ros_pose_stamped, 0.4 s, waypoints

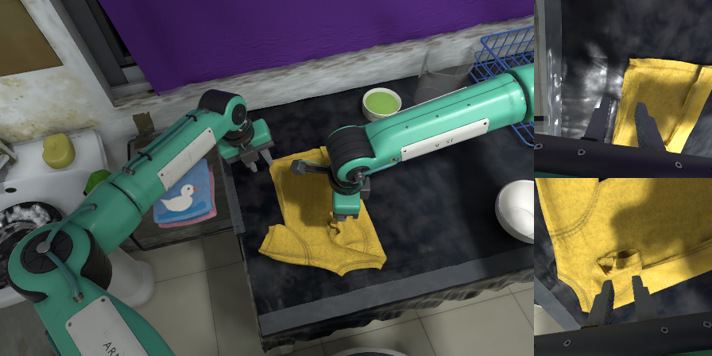R 509 5 841, -1 -4 -100, 95 -32 1, 23. L 680 140 836, -1 -29 -96, -2 -96 29, 31. Base. Camera 205 209 1536, 52 -9 -85, -25 -97 -6
right_pose: {position: {x: 0.5089, y: 0.0050, z: 0.8408}, orientation: {x: 0.812, y: 0.583, z: -0.015, w: 0.016}}
right_gripper: {position: 0.0233}
left_pose: {position: {x: 0.6802, y: 0.1400, z: 0.8360}, orientation: {x: 0.989, y: -0.011, z: -0.005, w: 0.147}}
left_gripper: {position: 0.0308}
base: {forward: 0.0000, left: 0.0000, turn_left: 0.000}

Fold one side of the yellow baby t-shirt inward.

right_pose: {position: {x: 0.4958, y: 0.0243, z: 0.8239}, orientation: {x: 0.739, y: 0.674, z: -0.002, w: -0.003}}
left_pose: {position: {x: 0.7097, y: 0.1254, z: 0.8183}, orientation: {x: 0.991, y: -0.012, z: -0.002, w: 0.135}}
left_gripper: {position: 0.0302}
base: {forward: 0.0001, left: 0.0000, turn_left: 0.000}
